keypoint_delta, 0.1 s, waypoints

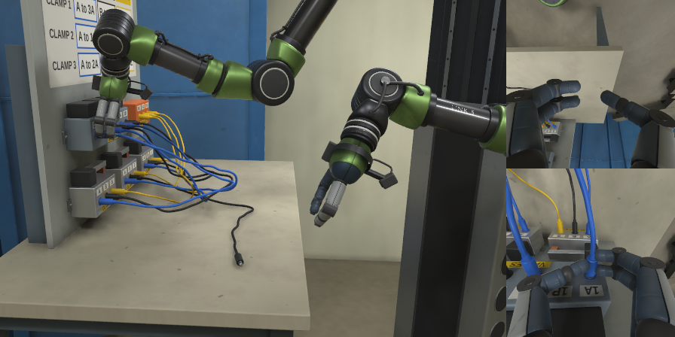R -326 185 996, -17 98 -7, 11 -6 -99, 5, tips 0 -10 127, 12 13 131, -12 12 131. L 113 273 716, -38 92 7, -18 0 -98, 26, tips 0 22 130, 12 -21 130, -12 -21 130. Base. Camera 405, 0 25 97, 100 -1 0

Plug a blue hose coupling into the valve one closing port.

R484498502501500495499500505t500513492i500487492m500487492 Lt500500500i500500500m500500500 B500500500
